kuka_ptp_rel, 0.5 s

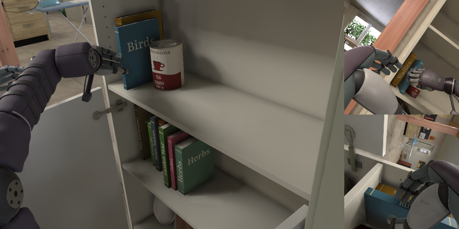R joints 73 -25 79 89 0 28 -69, 622 -230 420, 72 -55 -43, 61 80 -1, 32, tips 15 19 140, 21 65 141, 4 66 141, -13 66 136, -28 69 121. L joints 4 -2 6 95 86 62 -32, 501 56 421, -13 -99 -4, -90 14 -42, 114, tips 15 24 137, 21 -109 141, 4 -109 141, -13 -110 136, -28 -111 118. Torso joints 270. Camera -274 -501 753, 87 12 -48, 10 -99 -7

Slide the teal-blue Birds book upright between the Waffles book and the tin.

R: PTP_REL {A1 6.99, A2 3.40, A3 6.39, A4 -2.98, A5 -2.33, A6 -0.23, A7 -0.53}
R: GRIP(32.0)
L: PTP_REL {A1 0.01, A2 -0.06, A3 0.00, A4 0.04, A5 0.01, A6 0.01, A7 0.00}
